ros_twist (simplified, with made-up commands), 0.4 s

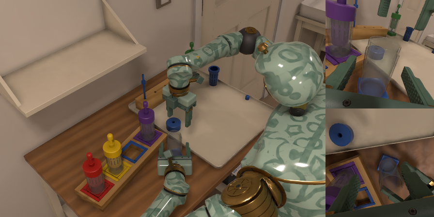R 484 -39 161, 1 1 -100, -100 6 -1, 70. L 460 20 82, 60 -79 -13, -80 -60 1, 78. Base. Camera -66 707 1017, 48 -58 -66, -79 -61 -4

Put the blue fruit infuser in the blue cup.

right_twist: {linear: {x: 0.060, y: -0.226, z: -0.014}, angular: {x: -0.01, y: -0.01, z: 0.15}}
right_gripper: {position: 0.070}
left_twist: {linear: {x: 0.037, y: -0.049, z: 0.000}, angular: {x: 0.02, y: 0.01, z: -0.01}}
left_gripper: {position: 0.040}
cmd_vel: {linear: {x: 0.000, y: 0.000}, angular: {z: 0.000}}
